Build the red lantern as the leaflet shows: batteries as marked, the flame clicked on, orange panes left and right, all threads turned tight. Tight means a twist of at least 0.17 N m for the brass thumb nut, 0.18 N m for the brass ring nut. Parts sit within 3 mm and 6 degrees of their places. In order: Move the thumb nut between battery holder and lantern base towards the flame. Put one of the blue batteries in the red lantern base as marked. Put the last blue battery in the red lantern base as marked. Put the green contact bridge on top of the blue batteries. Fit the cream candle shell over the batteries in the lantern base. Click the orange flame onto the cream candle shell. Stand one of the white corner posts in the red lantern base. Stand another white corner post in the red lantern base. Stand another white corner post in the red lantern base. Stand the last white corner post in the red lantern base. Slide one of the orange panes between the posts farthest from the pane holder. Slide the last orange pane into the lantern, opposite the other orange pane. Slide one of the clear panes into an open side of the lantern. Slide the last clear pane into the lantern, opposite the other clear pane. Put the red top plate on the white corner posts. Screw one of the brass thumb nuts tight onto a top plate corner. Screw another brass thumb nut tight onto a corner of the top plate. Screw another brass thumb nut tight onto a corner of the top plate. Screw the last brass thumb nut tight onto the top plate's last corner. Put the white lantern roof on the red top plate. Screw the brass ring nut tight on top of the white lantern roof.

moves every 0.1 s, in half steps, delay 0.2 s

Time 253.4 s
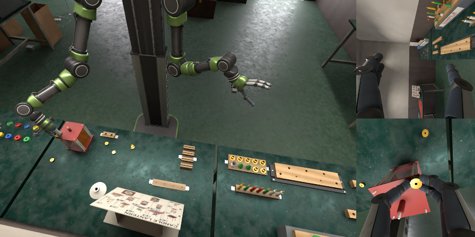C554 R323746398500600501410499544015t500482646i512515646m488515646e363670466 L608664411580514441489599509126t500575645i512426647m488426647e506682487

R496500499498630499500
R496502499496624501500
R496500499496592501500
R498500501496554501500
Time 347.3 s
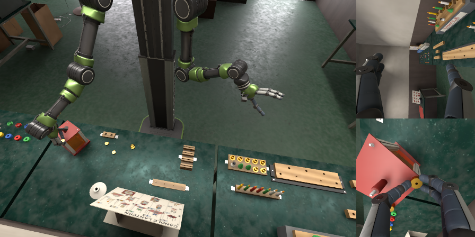C554 R333746389500600499516499401016t500483645i512516647m488516646e379662443 L617664395577514438489599509126t500575645i512426647m488426647e519682476

R501496502501630498500
R501496502501630498500
R502496501501630498500
R502496501499630498500
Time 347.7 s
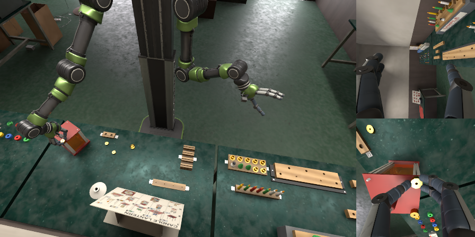C554 R334746389499600500448499414016t500483645i512516647m488516646e371655439 L617664395577514438489599509126t500575645i512426647m488426647e519682476

R502498501499630498500
R500496500499630498500
R500498500499630498500
R500498500498630499500
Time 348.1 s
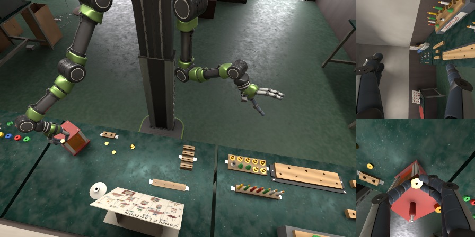C554 R334746389499600500405499468016t500483645i512515647m488516646e369658445 L617664395577514438489599509126t500575645i512426647m488426647e519682476

R500498500498630499500
R500496500496630499500
R500496500496630499500
R500498500496630499500
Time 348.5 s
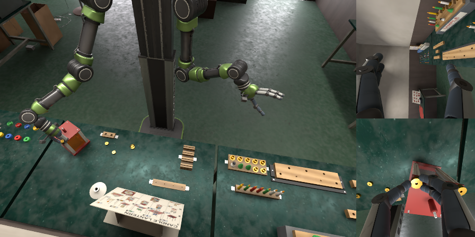C554 R334746389499600501407498536016t500483645i512515647m488516646e373666455 L617664395577514438489599509126t500575645i512426647m488426647e519682476

R498498501496630499500
R498498501496630501500
R499498502496616501500
R499498502496580501500
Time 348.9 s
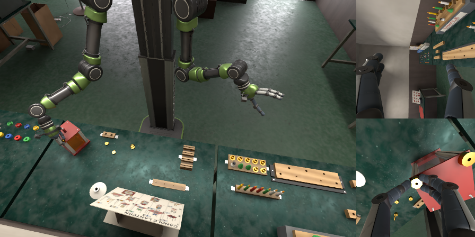C554 R334746388500600501452499588016t500483645i512515647m488516646e381673465 L617664395577514438489599509126t500575645i512426647m488426647e519682476

hold
hold
hold
hold
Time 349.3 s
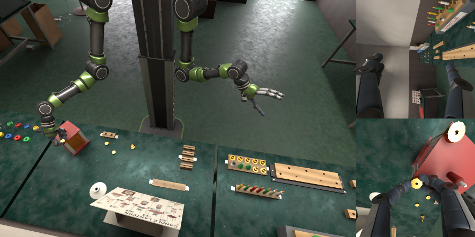C554 R333746388500600500492500600016t500483645i512515647m488516646e388677470 L617664395577514438489599509126t500575645i512426647m488426647e519682476

hold
Rt500506498i500496499m500497499
R501498502500492500500t500501500i500499500m500499500
R501496504502456501500t500499500i500501500m500501500
R501496504502412501500t500497500i500502500m500503500
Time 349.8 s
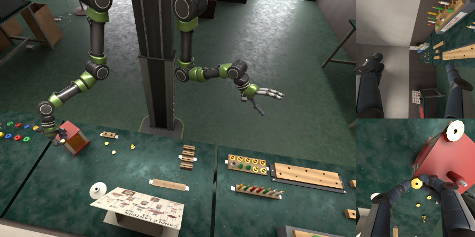C554 R333746388500600500494500600016t500483645i512516647m488517646e388677471 L617664395577514438489599509126t500575645i512426647m488426647e519682476

R501496502500378500500t500497500i500504500m500504500
R501496502499362498500t500496500i500506500m500505500
R502496501499356498500t500496499m500503500
R501496502499352498500
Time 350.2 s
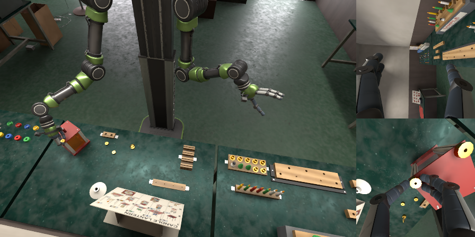C554 R334745389499600501450498587023t500479646i512518647m488520646e384675467 L617664395577514438489599509126t500575645i512426647m488426647e519682476

R502494501501352498500t500499500
R503494503501352498500m500501500
R503494503501352496500
R503496503503352497500
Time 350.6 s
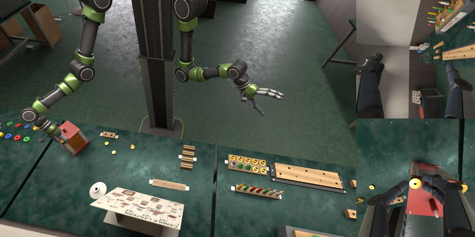C554 R333745389498600500403498525029t500476645i512522647m488522646e374667457 L617664395577514438489599509126t500575645i512426647m488426647e519682476

R503494503502352499500
R503494505502352499500
R503494505502350501500
R503496505504350501500
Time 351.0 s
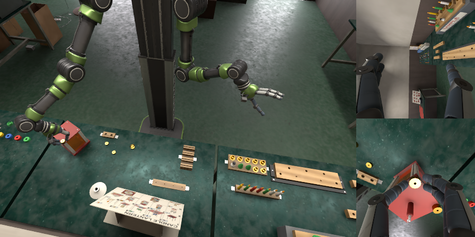C554 R333745389499600499415499448029t500476646i512522647m488523646e368657444 L617664395577514438489599509126t500575645i512426647m488426647e519682476

R501496504504350501500
R501498504504352501500
R499496502501352502500
R499498502501352502500
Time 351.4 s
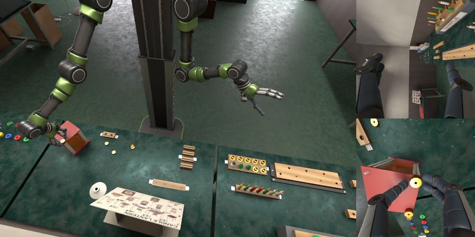C554 R333745389500600499470499405029t500476646i512522647m488523646e372656439 L617664395577514438489599509126t500575645i512426647m488426647e519682476

R499498504501350502500
R499498504501350502500
R499498504501350504500
R499498502499350504500
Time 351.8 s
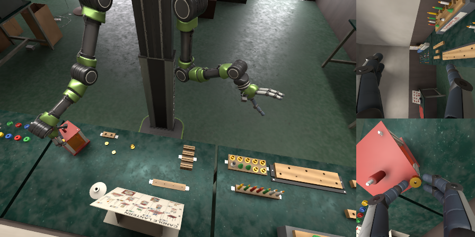C554 R333745389502600499556499417029t500476646i512522647m488523646e381665446 L617664395577514438489599509126t500575645i512426647m488426647e519682476

R499500502499352504500
R500500500497352503500
R498498499497354503500
R498498499497360503500
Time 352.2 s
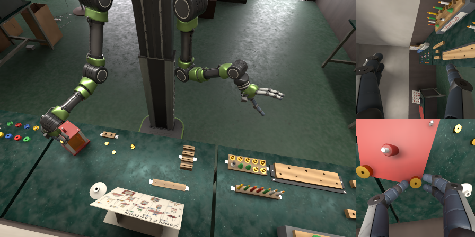C554 R333745389502600501599498484029t500476646i512522647m488523646e390673459 L617664395577514438489599509126t500575645i512426647m488426647e519682476

R496496499495396505500
R496496499495438505500
hold
hold
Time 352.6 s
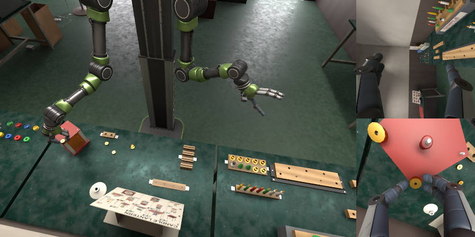C554 R333745389500600501586499550029t500476646i512522647m488523646e393678469 L617664395577514438489599509126t500575645i512426647m488426647e519682476

hold
hold
R499500502t500504500i500496500m500497501
Rt500506500i500494500m500496501
R499500502501502498500m500495500
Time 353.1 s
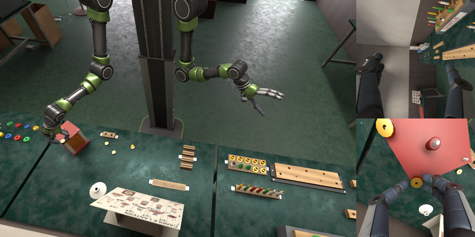C554 R333745388499600500582500557029t500476646i512522647m488523646e394678471 L617664395577514438489599509126t500575645i512426647m488426647e519682476

R499500502501508498500t500506500i500494500m500494500
R499498502501540498500t500506500i500494500m500494500
R499498502500576500500t500501500i500499500m500497500
R499498504500604500500t500504498i500496498m500497498
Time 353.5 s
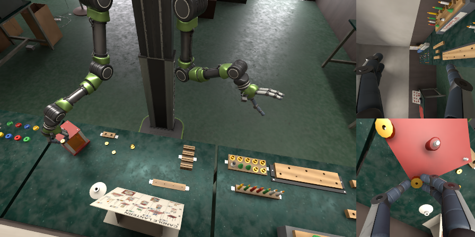C554 R333745389500600500583500556019t500482646i512518647m488518647e394678471 L617664395577514438489599509126t500575645i512426647m488426647e519682476

R499498504499620502500t500507496i500494497m500496497
R499498502499626502500t500510496i500493497m500494497
R499496504501630502500
R499496504501630502500
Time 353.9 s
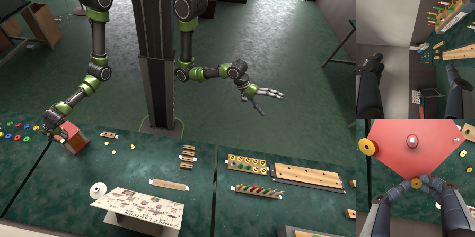C554 R333745389501600500599499512017t500482646i512516647m488517647e392676465 L617664395577514438489599509126t500575645i512426647m488426647e519682476

R499496504501630502500
R499496502502630501500
R501496502502630501500
R501496502502628499500
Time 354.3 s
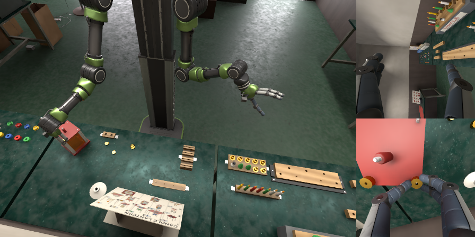C554 R333746389500600499584499445016t500483645i512516647m488517646e387671455 L617664395577514438489599509126t500575645i512426647m488426647e519682476

R501496502502628499500
R501494502502628499500
R501494502501630498500
R501494502501630498500
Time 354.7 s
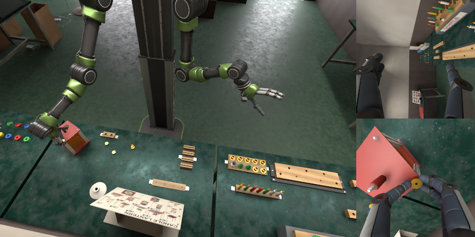C554 R333746389500600499529499404016t500483645i512516647m488516646e380662444 L617664395577514438489599509126t500575645i512426647m488426647e519682476

R501496502501630498500
R501496502501630498500
R501496502501630498500
R501496502499630498500
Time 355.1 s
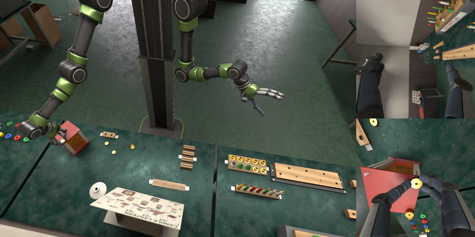C554 R334746389499600499461499408016t500483645i512516647m488516646e371655439 L617664395577514438489599509126t500575645i512426647m488426647e519682476

R502496501499630498500
R502496501499630498500
R502496501499630498500
R500496500499630498500
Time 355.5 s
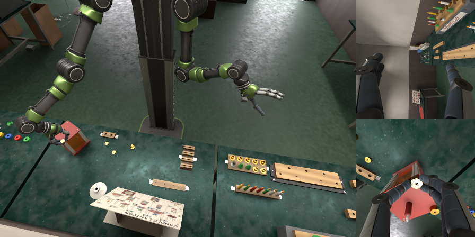C554 R334746389499600500415499447016t500483645i512516647m488516646e369657444 L617664395577514438489599509126t500575645i512426647m488426647e519682476

R500496500496630499500
R500496500496630499500
R500496500496630499500
R500496500496630499500
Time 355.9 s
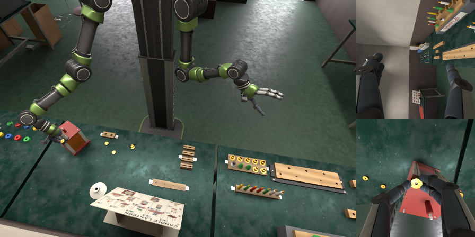C554 R334746389499600501401499514016t500483645i512516647m488516646e372665454 L617664395577514438489599509126t500575645i512426647m488426647e519682476

R499496502496630499500
R499496502496630501500
R499496502496624501500
R499496502496592501500
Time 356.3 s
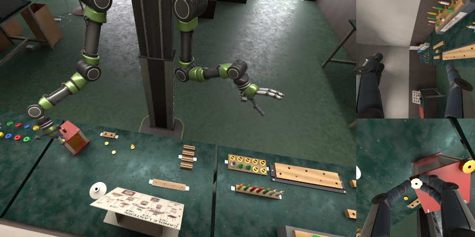C554 R334746388500600502441499580016t500483645i512515647m488516646e381673464 L617664395577514438489599509126t500575645i512426647m488426647e519682476

hold
hold
hold
hold
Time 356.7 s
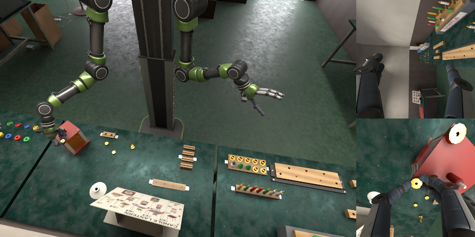C554 R333746388500600501488499599016t500483645i512515647m488516646e388677470 L617664395577514438489599509126t500575645i512426647m488426647e519682476

hold
R501496502t500507498i500495499m500496499
R503496503500492500500t500502499i500498499m500499499
R503496503500456500500t500499500i500501500m500501500
R503494503500414500500t500498500i500502500m500502500
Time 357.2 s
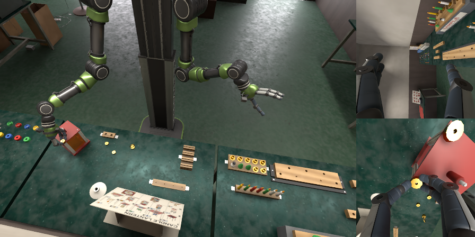C554 R333746388500600500494500600016t500483645i512515647m488516646e388677471 L617664395577514438489599509126t500575645i512426647m488426647e519682476

R503494503500380500500t500497500i500503500m500504500
R503496503500362500500t500496500i500504500m500505500
R501496502499356498500t500496499i500505499
R499496502499354498500t500497500i500504500
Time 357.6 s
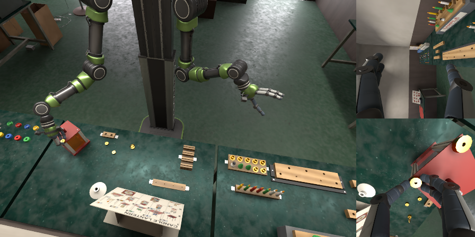C554 R334745389499600501460499591021t500480646i512518647m488518646e384675468 L617664395577514438489599509126t500575645i512426647m488426647e519682476

R499496502501354498500t500499500
R501496504501354498500
R501496504501354498500
R503494503503354497500
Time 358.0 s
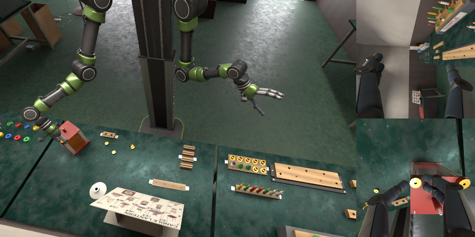C554 R333745389498600500407499536028t500476645i512522647m488522646e374668457 L617664395577514438489599509126t500575645i512426647m488426647e519682476

R503494503502352499500
R503494503502352499500
R501496504502352499500
R501496504504354501500
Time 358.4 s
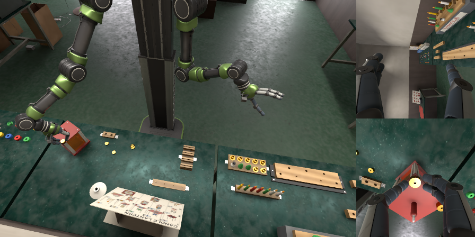C554 R333745389499600499409499458028t500476646i512522647m488522646e368658445 L617664395577514438489599509126t500575645i512426647m488426647e519682476

R499496502504354501500
R501498502501352502500
R501498502501352502500
R501498502499352502500
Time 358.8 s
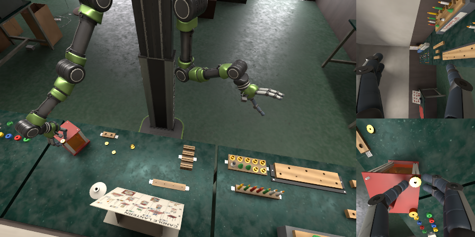C554 R333745389500600499466499406028t500476646i512522647m488522646e371655439 L617664395577514438489599509126t500575645i512426647m488426647e519682476

R499498502499352502500
R499498502498352501500
R499498504498352501500
R499500502498352499500
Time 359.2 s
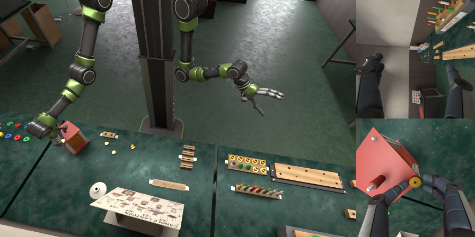C554 R333745389502600498544498410028t500476646i512522647m488522646e381664446 L617664395577514438489599509126t500575645i512426647m488426647e519682476

R499500502498352499500
R500500500498354499500
R500500500496354499500
R498498499496360499500
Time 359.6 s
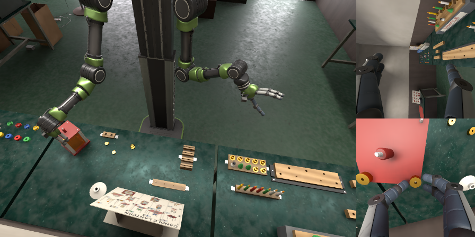C554 R333745389505600500595496470028t500476646i512522647m488522646e388673458 L617664395577514438489599509126t500575645i512426647m488426647e519682476

R496498499496398501500
hold
R498498501498476501500
hold
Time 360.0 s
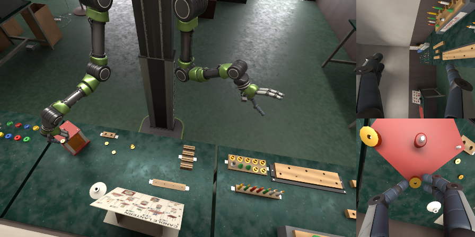C554 R334746389506600503593493536028t500476646i512522647m488522646e391677467 L617664395577514438489599509126t500575645i512426647m488426647e519682476

hold
hold
hold
R499500502498498499500t500504500i500495500m500497501
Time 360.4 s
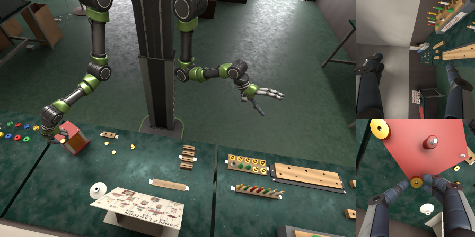C554 R333745388505600503586495551028t500476646i512522647m488522646e392677468 L617664395577514438489599509126t500575645i512426647m488426647e519682476

R499500502500496500500t500505500m500496501
Rt500505500i500494500
Rt500505500i500494500m500494500
R502500501500500500500t500505500i500494500m500494500
Rt500501500i500499500m500494500
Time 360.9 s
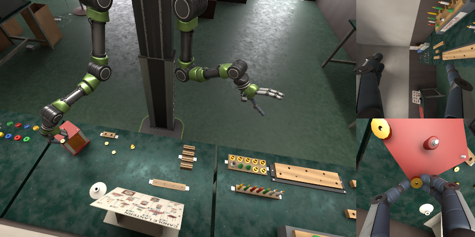C554 R333746388505600503585494553019t500482646i512518647m488518647e392677468 L617664395577514438489599509126t500575645i512426647m488426647e519682476

R500500500498502499500t500507498i500494498m500495498
R499500502498506499500t500520490i500484493m500485493
R499500502500522500500t500531482i500475488m500477488
R499500502500540500500t500532480i500473486m500474487
R499498502500554500500t500526485i500477489m500479490
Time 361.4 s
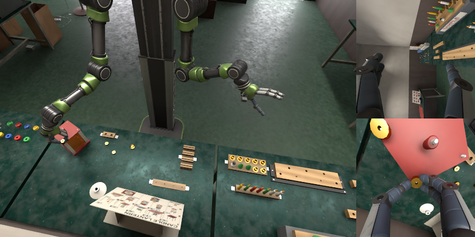C554 R333746388505600503585495552015t500483646i512516647m488516647e392677468 L617664395577514438489599509126t500575645i512426647m488426647e519682476

R501498504499564502500t500522489i500479491m500482492
R501498504499568502500t500525487i500476489m500480491
R501498504499570502500t500525487
R501498504500570500500t500523489i500479491m500482492
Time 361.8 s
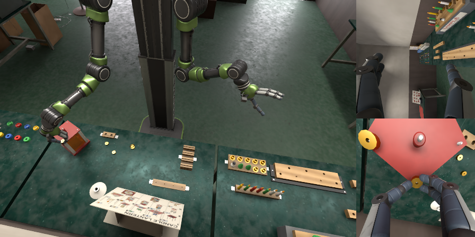C554 R333746388505600501597494525013t500485644i512516647m488514646e391676466 L617664395577514438489599509126t500575645i512426647m488426647e519682476

R501498504500570500500t500526487i500476489m500480491
R501498504500568500500t500529484i500474488m500477489
R501498502502566501500t500530483i500473487
R501498502502548501500m500476488
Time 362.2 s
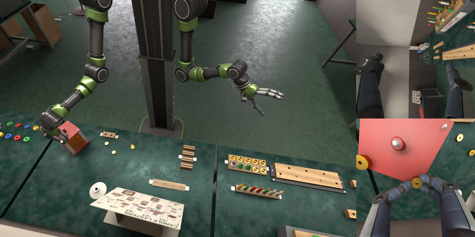C554 R333746389506600499599494488013t500485644i512516646m488514646e390675462 L617664395577514438489599509126t500575645i512426647m488426647e519682476

hold
hold
hold
hold
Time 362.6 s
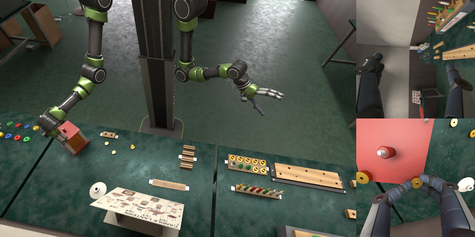C554 R333746389505600498593495464012t500485644i512516646m488514646e388673458 L617664395577514438489599509126t500575645i512426647m488426647e519682476

hold
R501496502500522500500
R501498502500544500500
R501498502499562502500
R501496502499566502500
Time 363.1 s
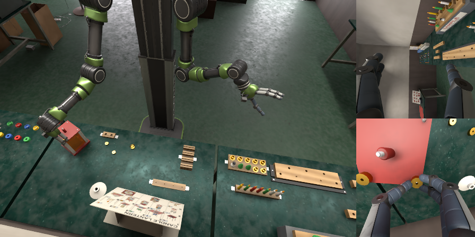C554 R333746389505600498591495459012t500485644i512516646m488514646e388672457 L617664395577514438489599509126t500575645i512426647m488426647e519682476

R501496502499550502500
hold
hold
hold
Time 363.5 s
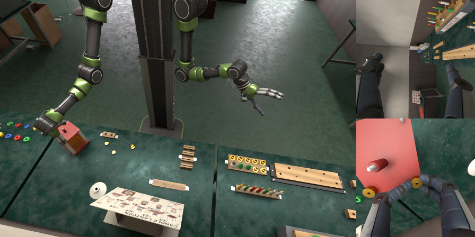C554 R333746389504600497574495433012t500485644i512516646m488514646e385670453 L617664395577514438489599509126t500575645i512426647m488426647e519682476

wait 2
Rt500516493i500485494m500488495
Rt500499500i500499500m500499500
Rt500499500i500501500m500501500
Rt500498500i500503500m500503500
Rt500498500i500504500m500504500
R501496502t500495500i500506500m500507500
